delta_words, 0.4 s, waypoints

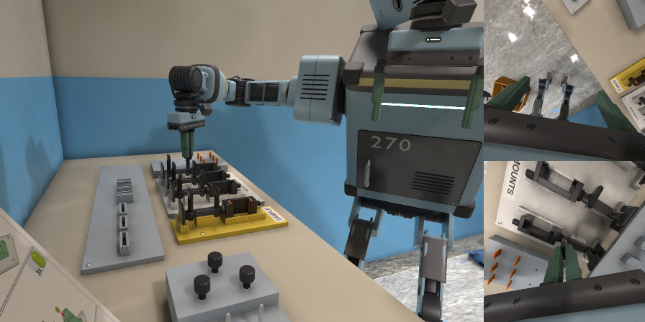R -153 216 858, 0 100 0, -49 0 -87, 6. L 271 51 463, 0 100 0, -87 0 49, 110. Base. Camera 300, 1 27 96, 100 -2 0

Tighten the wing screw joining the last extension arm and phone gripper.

R right 0 cw 52 close 5 L right 0
